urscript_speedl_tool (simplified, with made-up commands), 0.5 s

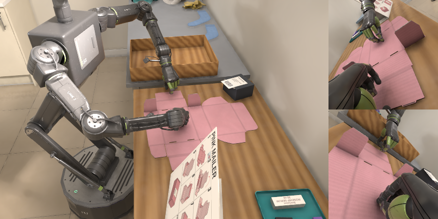R 31 843 937, 5 97 23, 18 -23 96, 0, tips 14 52 119, 20 56 127, 3 46 123, -12 51 122, -28 53 110. L -1 842 1201, 4 99 -13, -33 14 93, 29, tips 16 -17 107, 16 -77 108, 6 -44 74, -10 -40 66, -21 -39 60. Base. Camera 1639, -2 62 78, 100 3 0

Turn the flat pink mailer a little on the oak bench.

right: speedl(in_tool([0.002, 0.001, 0.000, 0.00, 0.00, 0.00]), a=5)
right: rq_move(255)
right: set_thumb([0.000, -0.004, 0.006])
right: set_index([-0.001, 0.002, 0.002])
right: set_middle([0.001, 0.000, 0.002])
right: set_ring([0.000, 0.000, 0.000])
right: set_little([0.000, 0.000, 0.000])
left: speedl(in_tool([0.000, 0.000, 0.000, 0.00, 0.00, 0.00]), a=5)
left: rq_move(178)
left: set_thumb([0.000, 0.000, 0.000])
left: set_index([0.000, 0.000, 0.000])
left: set_middle([0.000, 0.000, 0.000])
left: set_ring([0.000, 0.000, 0.000])
left: set_little([0.000, 0.000, 0.000])
set_base([0.000, 0.000, 0.000])
